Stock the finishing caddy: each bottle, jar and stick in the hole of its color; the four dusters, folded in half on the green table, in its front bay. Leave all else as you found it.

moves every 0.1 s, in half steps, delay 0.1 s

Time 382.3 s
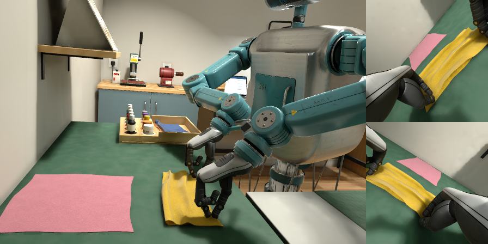C513 R524581435503598479401500487000t515537624i516558624m506544574e522530517 L528581385500600492599501512000t515463624i517447625m506456573e610499364

Rt500497500i500501501
R498500499501500496500t500495500i499504500 L500500500501500498500i500499500
R498502499501498488500i499505500 L498500499501500496500t500503500i499495500m500500501
R498502499501498488500 L498502499501500496500t500505500i499492500
Ri499504501 Lt500505500i499492500m500500501
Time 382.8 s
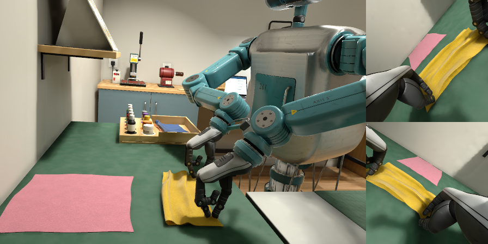C513 R524581435507598480401504487004t515533624i516560625m506544574e521530517 L527581385502600493599499512000t515463624i516446625m506456573e609498364

R500504500 Lt500504500i499493500
L500500500t500504501i499494501
R497502500i499504501 Lt500502500
L498502499
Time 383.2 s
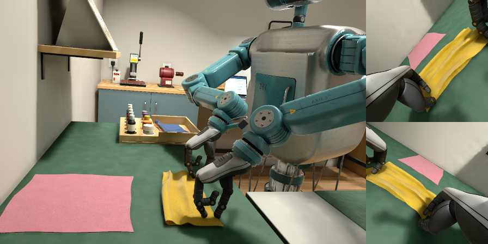C513 R524581435509598480401507486005t515532624i516561625m506544574e521530518 L528581385503600493599498512005t515468624i515439625m506456574e609498364

L498504499
Ri499505501 L500506500t500499500
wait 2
R500504500i499505502 L503506500
R506502502 L507506500
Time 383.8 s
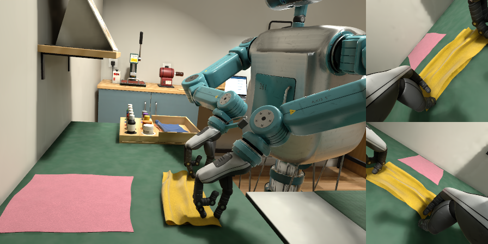C513 R524581435509598480401507486005t515532624i516561625m506544574e521530518 L527581385502600493599499512005t515468624i515438625m506456574e609498364

R514502505i499506502 L513504502
R517504507 L517506504
R519506508 L519506504
R519506508i499499499 L521506505i500503500
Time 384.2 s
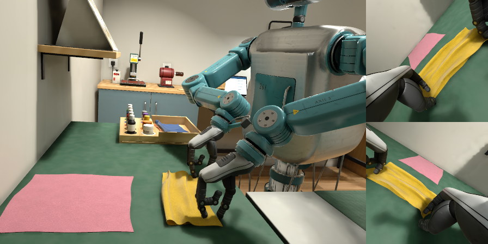C513 R526581436509597479401506486008t515532624i515567627m506544574e521530518 L529581386502600493599499512008t515468624i515434626m506456574e611498364

R521504508i500497499 L521506505
R523504509i500495498 L518506506i501505499
R521504508i500494498 L518506506i501507499
R521502505 L521506505i501507499
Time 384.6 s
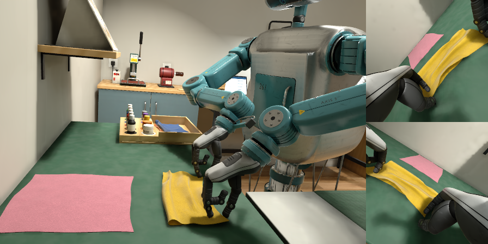C513 R530581438509598480401506487008t515532624i515565626m506544574e522531518 L533581387502600493599499512007t515468624i515434626m506456574e613499363

R518502506i500496499 L521506505i501506499
R518500506i500497500 L519506504i501505499
R518500506i500499500 L518504506i501504499
R518502506 L517504504
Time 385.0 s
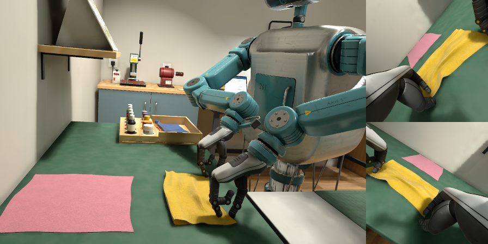C513 R534581439509598480401507486006t515532624i515561625m506544574e523533518 L536581388502600493599499512005t515468624i516439626m506456574e616499363

R518502506i500501500 L518504506i500502499
R518500506 L518504506
R517502504 L517504504
hold
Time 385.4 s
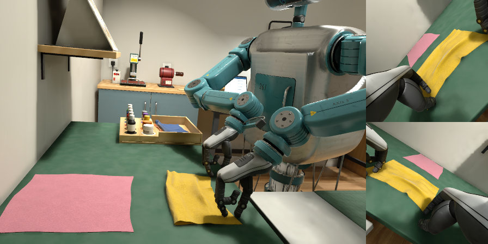C513 R538581440509598480401507486006t515532624i515562625m506544574e524534518 L539581389502600493599499512005t515468624i516439625m506456574e619499363

R504502501 Li500501500
Ri500499500
hold
R500500500t500499500 L502502501t500501500i500500499
R498492499502500501500 L500494500i500499500
R497484498500502503500t500498500i499500500 L498486499501502498500t500502500i500498500
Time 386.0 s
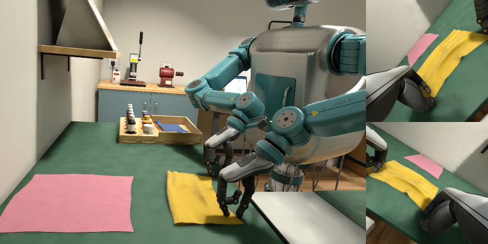C513 R538581440509598480401506486007t515532624i515563626m506544574e525534518 L540581389502600493599499512005t515468624i515439625m506456574e620499363

R491476496499502504500 L492478497
R482476494501502506500i500501500 L485478497501502498500t500502500i499497500
R466486488i500501500 L470484494
R452496485i500501500 L457492492t501502500i500497500
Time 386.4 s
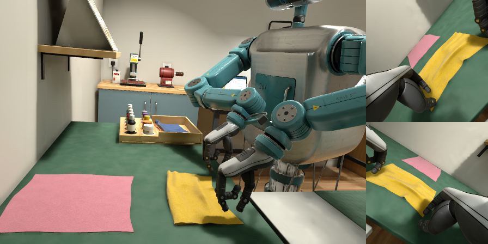C513 R536577440506598480401504488008t515530624i515563626m506544574e524532517 L539578388503600494599497511008t515470624i515437625m506456574e620497363

R443500484500502500500e483482503 L450498491t500502500
R444498482t500499500i500501500e484480501 L446498489t500502500i500497500
R444498482e489484502 L446498489t500502500
R444498482i500502500e490486500 L446498489t500502500i500498500
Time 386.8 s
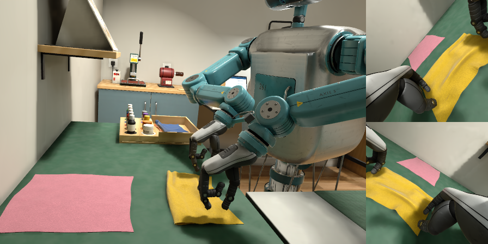C513 R525576436505598481401503489009t515530624i515563626m506544574e521529517 L529577386504600494599497511011t515472624i515434625m506456574e612497364

R446500483e491486499 L451500490
R447502485 L455500490t500502500i500499500
R459504488 L466504493t500501500
R471508492 L477510494
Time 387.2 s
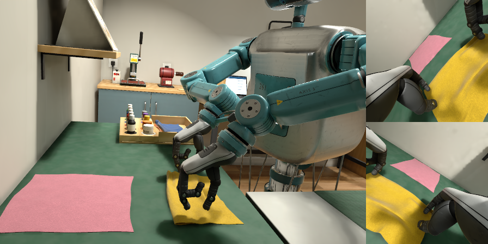C513 R513576432506598481401503489010t515529624i515565625m506544574e519526516 L518577384504600494599497511014t515474624i515433625m506456574e603497365

R483514493 L488516496
R491518496 L494518498
R496520499 L496518499
R497516500 L496516499
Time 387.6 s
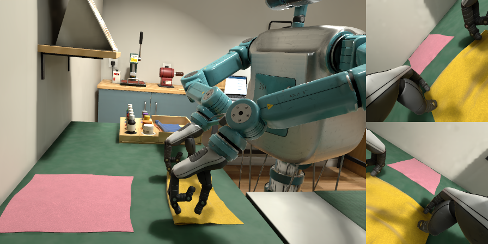C513 R509579431505598481401503489010t515529624i515565625m506544574e520526516 L515579383504600494599497511015t515474624i515432625m506456574e599499367

Le493498503
hold
R498502499
Ri499501500
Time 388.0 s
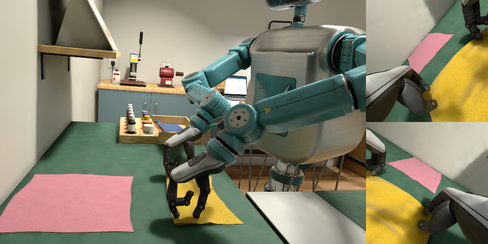C513 R509581431505598480401503489010t515529624i516564625m506544574e521527516 L514581383503600494599497511015t515474624i515433625m506456574e598499367

hold
Ri499502500 Li499499500
R500502500 L500504500i499499501
R500504500i499503501 L501506498
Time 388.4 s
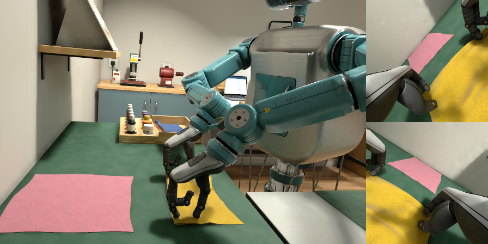C513 R509581431505598480401503489010t515529624i515564625m506544574e521527516 L514581383503600494599497511015t515474624i515432625m506456574e598499367

L501508498i500498501
hold
R498504499 Li500497500
R498506499i499503500
hold
Ri499504501 L501506498i499496501
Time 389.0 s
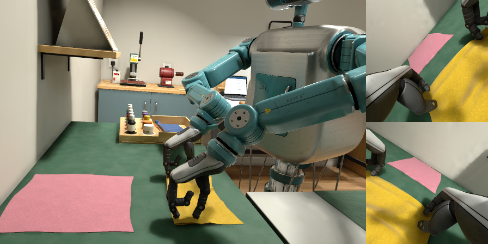C513 R509581431505598480401503489010t515529624i515564625m506544574e521527516 L514581383503600494599498511015t515475624i515433625m507456574e598499367

hold
Ri499504501
R498504499t501499501i500505501
hold
Rt500503500i500499500 L501506498t501497500i500502500
R503504500t500506500i500496500 L504506498t500495500i500504500
R504504501t500506500i500496500 L507506500i500505500
R507504500t500506500i500496500 L510508500t500496500i500505500
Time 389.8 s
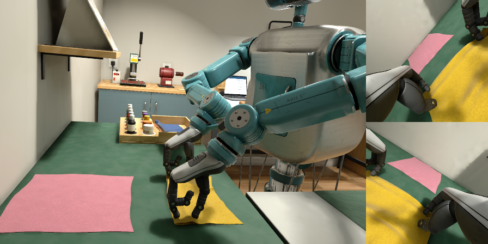C513 R509581431505598480401503489006t515532625i516562625m506544574e521527516 L514581383503600494599498511011t515471624i515433626m507456574e598499367

R507504500t500506500i501495500 L511508498t500496500i500502500
R509504501t500506500i501494500 L513508499t500496500
R509504501t500506500i501494500 L513508499t500496500
R507506500t500507499i501493499 L513508499t500496500
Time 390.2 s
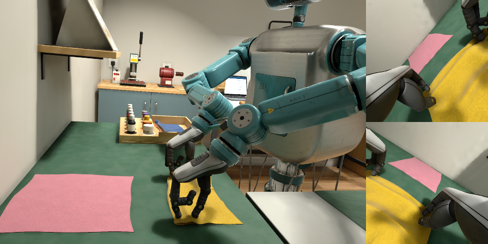C513 R510581431505598480401503489000t516537625i516558626m506544574e521528516 L516581383502600494599498511008t515467624i514432626m507456574e599499367

R507506500t500508499i501492499 L513508499t500496500
R507506500i500497499 L513508499t500496500
Rt500507499i500498499 L510508500t500496500
Rt500507497i501490497 Lt500496500
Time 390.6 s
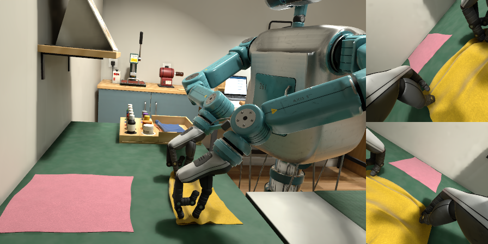C513 R511581431505598480401503489000t515541626i516556627m506544574e521528516 L517581383502600494599498511003t515462624i514431627m507456574e601499366

Rt501515494i503483494m500500497 L507510500t500496500
Rt502522491i504476491 Lt500496500
Rt502524490i504476490m500500497 Lt500495500
R503504500m500500497 Li501505499
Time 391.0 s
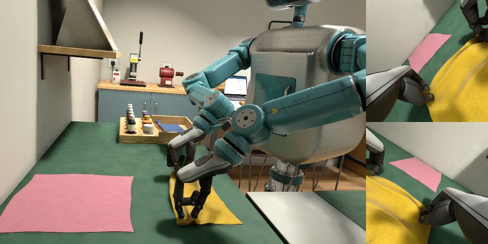C513 R511581431505598480401503489000t516540626i517553626m506544572e521528516 L517581384502600494599499511000t515458625i514431627m507456574e601499366

Rm500500497 Lt500496500
Rm500500497 L506508499t500498499i502510498
Rm500500497 Lt501491496i503518496m500500498
Rm500500497 Lt501483492i504526492m500500497
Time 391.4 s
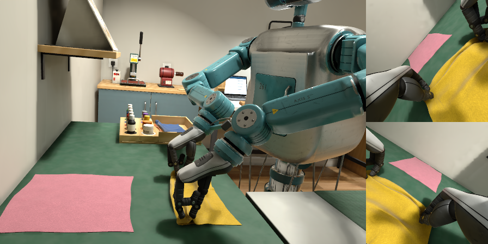C513 R511581431505598480401503489000t515540625i516554626m506544568e521528516 L517581383502600494599498511000t516453624i515433626m507456574e601499366

Rm500500497 Lt501484493i503522492m500500497
Rm500500497 Lm500500497
Rm500501498 Lm500500497
Rm500501498 L500500500500500500500m500500497
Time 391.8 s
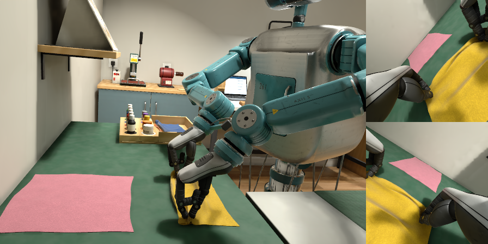C513 R511581431505598480401503489000t515540625i516554626m506544564e521528516 L518581383503600494599498511000t516452623i515437625m507456570e601499366

L500502500m500500497
L502504501501500498500m500500497
L502504501500500497500m500500497
Lm500500497
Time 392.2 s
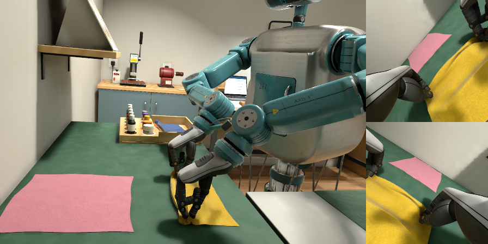C513 R511581431505598480401503489000t515540625i516554626m506545563e521528516 L518581383503600494599498511000t516452623i515437625m507456566e602499366

hold
Lm500499498
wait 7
R502498501500500500500 L502498501
R502490501 L503490500500502500500
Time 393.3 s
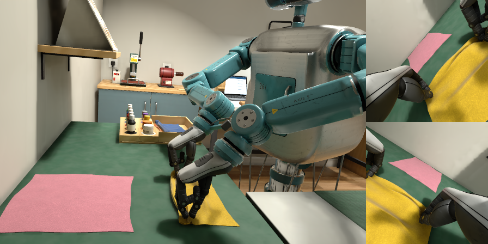C513 R511581431505598480401503489000t515540625i516554626m506545563e521528516 L518581383503600493599497511000t516452623i515437625m507455563e601499366

R502484501500502500500 L503484500
R502482501 L502480501
R503480500 L502480501
R503478500 L503478500502502501500
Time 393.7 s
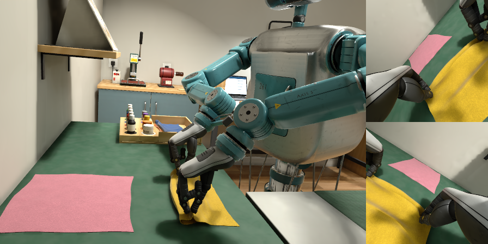C513 R512578431505598480401503490000t515540625i516554626m506545563e521527516 L518578384503600493599498510000t516452623i515437625m507455563e603498366

R504472501 L506472502
R506466502 L508466503500500500500
R508460503e485474497 L510462503
R510460503e481462496 L510460503
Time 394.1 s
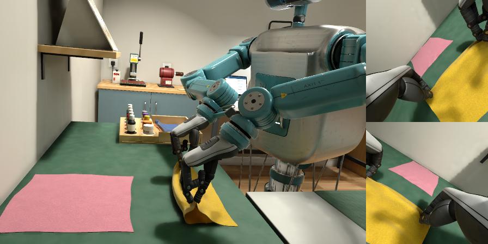C513 R513571431505598480401503490000t515540625i516554626m506545563e520525516 L520571384503600494600498510000t516452623i515437625m507455563e605495365

R510458503e483466496 L512458501500498500500
R510458503500498500500e490476497 L512458504
R510458503 L512458504
R510458503 L512458504
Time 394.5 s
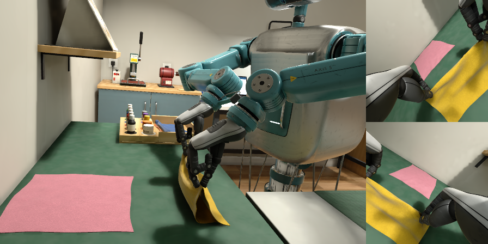C513 R515562432505598480401503489000t515540625i516554626m506545563e516519515 L522562384502600493599498510000t516452623i515437625m507455563e609492364

R509456504 L509456504500498500500
R508454506502498501500e489466495 L509456504
R507454505503498500500e485450494 L510454507
R507454505e485444494 L510454507
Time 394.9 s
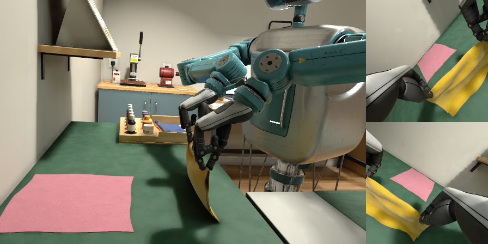C513 R517553433504598481401502488000t515540625i516554626m506545563e515514514 L524553385502600493599498511000t516452623i515437625m507455563e613489363

R508454506503500500500e487448494 L510454507501498498500
R507454507e491456496 L508454506
R508456506503498500500e493458495 L508456506
R507460505e495456497 L507460505
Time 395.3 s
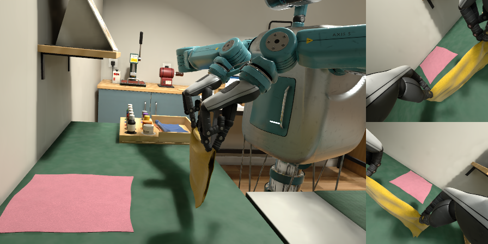C513 R518543434505598482401503488000t515540625i516554626m506545563e512503513 L526543387503600494599498512000t516452623i515437625m507455563e615486363

R505470503502500501500e497466498 L505470503
R502480501502500501500 L503480502
hold
R500498500
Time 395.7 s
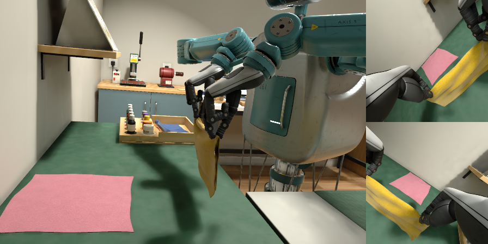C513 R519537435504599483401502487000t515540625i516554626m506545563e511496512 L528537388503600494599498512000t516452623i515437625m507455563e617484363

hold
L502500501
hold
L500500500
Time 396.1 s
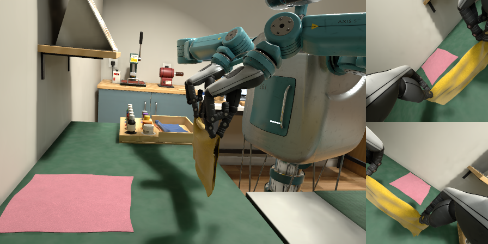C513 R519537435504599483401502487000t515540625i516554626m506545563e511496512 L528537388503600494599498512000t516452623i515437625m507455563e617484363

hold
hold
hold
hold
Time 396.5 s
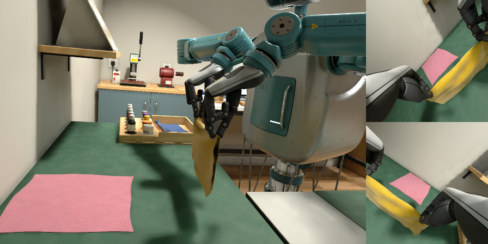C513 R519537435504599483401502487000t515540625i516554626m506545563e511496512 L528537388503600494599498512000t516452623i515437625m507455563e617484363

hold
hold
hold
hold
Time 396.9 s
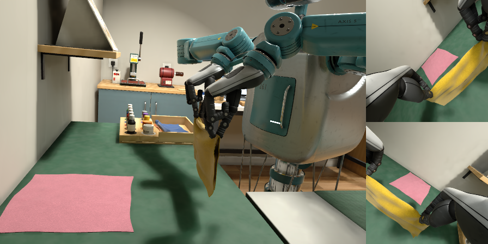C513 R519537435504599483401502487000t515540625i516554626m506545563e511496512 L528537388503600494599498512000t516452623i515437625m507455563e617484363

hold
hold
hold
hold
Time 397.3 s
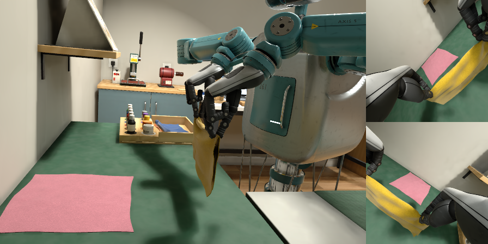C513 R519537435504599483401502487000t515540625i516554626m506545563e511496512 L528537388503600494599498512000t516452623i515437625m507455563e617484363

hold
hold
hold
hold
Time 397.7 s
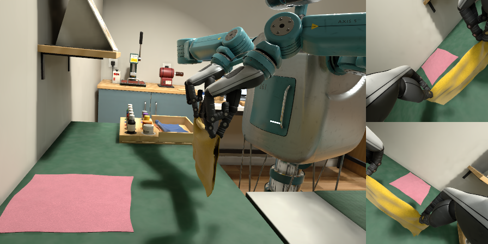C513 R519537435504599483401502487000t515540625i516554626m506545563e511496512 L528537388503600494599498512000t516452623i515437625m507455563e617484363

hold
B500499499
B498491494
B496477484
B493462473
B490451466
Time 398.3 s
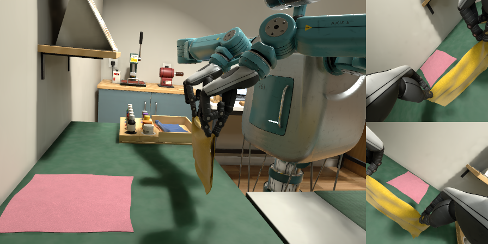C513 R517537441504599484401502489000t515540625i516554626m506545563e511496519 L525538393503600494599498510000t516452623i515437625m507455563e613484367

B489448464
B490452466
B492461472
B495475482
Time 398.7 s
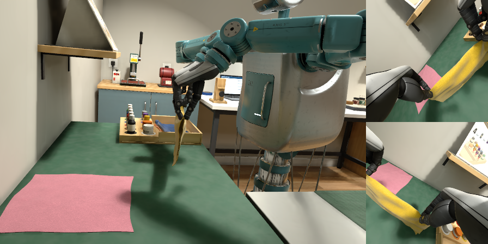C513 R508537475502598483400502500000t515540625i516554626m506545563e509496552 L510537427502600493600498499000t516452623i515437625m507455563e595484390

B498491493
hold
hold
hold
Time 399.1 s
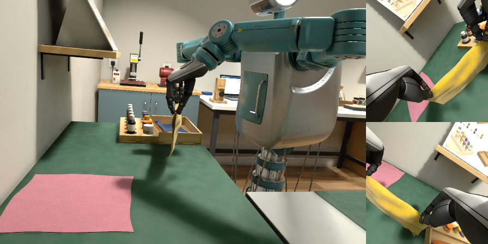C513 R506537484502598483400502503000t515540625i516554626m506545563e510496562 L506537436502600493600498496000t516452623i515437625m507455563e590484397

hold
hold
hold
hold
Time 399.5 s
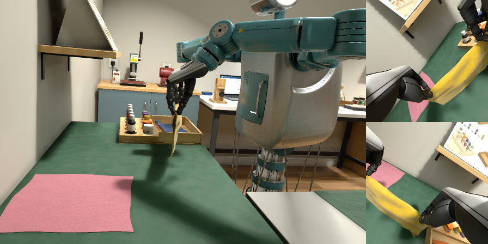C513 R506537484502599483400502503000t515540625i516554626m506545563e510496562 L506537436502600493600498496000t516452623i515437625m507455563e590484397

hold
hold
hold
R501500508 L503500510
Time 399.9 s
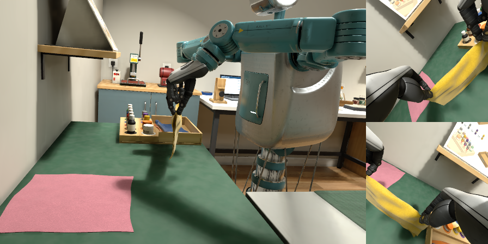C513 R506537484502599483400502503000t515540625i516554626m506545563e510496562 L506537436502600493600498496000t516452623i515437625m507455563e590484397

R501498520501498498500e491486523 L505498521501498498500
R501498537502494497500e486474537 L509496536500494497500
R501496550503492495500e484480550 L514496549500492497500
R503496558502492494500e484494560 L517496559501492496500
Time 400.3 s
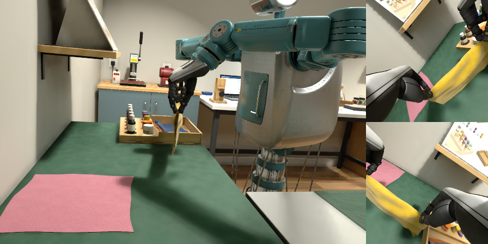C513 R506537490503599484400504500000t515540625i516554626m506545563e508494566 L508537441503600494600496499000t516452623i515437625m507455563e588483398

R502494563502492494500e486498564 L518496562500492493500
R502494563503490495500e490498566 L516496563499492494500
R502494563503490495500e492498566 L516494563501490496500
R504496564502492494500e496498568 L516494563501490496500
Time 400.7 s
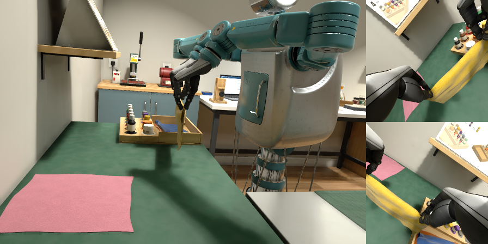C513 R507536503508599486400507494000t515540625i516554626m506545563e506493579 L512536455507600494600493505000t516452623i515437625m507455563e580481401

R502498566503492492500 L515496565500492493500
R499498570503494492500 L512498570500494493500
R498498575503496492500 L506500575502496494500
R498500579502498494500 L502500580502498494500
